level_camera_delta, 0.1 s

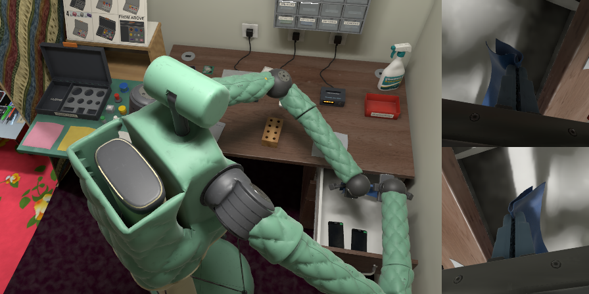R 602 1532 876, 9 84 54, -14 54 -83, 3. L 475 1532 899, 9 84 53, 15 -54 83, 2. Base. Camera 1673, -4 81 59, 100 5 0

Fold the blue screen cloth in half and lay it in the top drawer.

R501508510502500500503 L502508511502500500498 B500500500
